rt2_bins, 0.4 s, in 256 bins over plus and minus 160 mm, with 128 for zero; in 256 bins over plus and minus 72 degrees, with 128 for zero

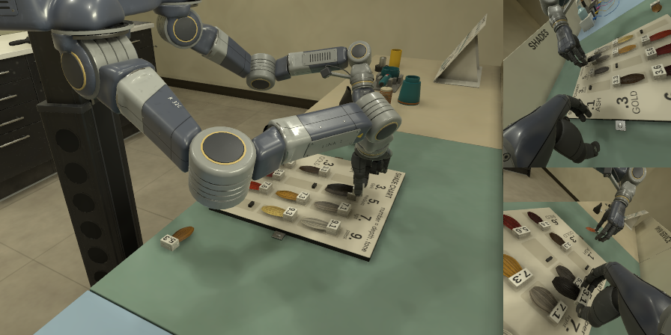R 563 -54 70, 0 0 -100, 20 98 0, 27, tips 16 25 124, 24 67 125, 6 67 125, -10 43 56, -22 42 51. L 582 211 69, 0 0 -100, -22 98 0, 46, tips 15 -16 124, 24 -78 126, 6 -77 126, -10 -40 66, -21 -39 59. Base. Camera 445 -825 524, -14 87 -48, 99 16 -2

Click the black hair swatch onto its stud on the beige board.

0 141 196 123 128 128 117 222 128 128 128 128 128 128 128 128 128 128 128 128 128 128 128 143 210 116 128 128 144 132 128 128 128 128 128 128 128 128 128 128 128 128 128 128 128 128 128 128
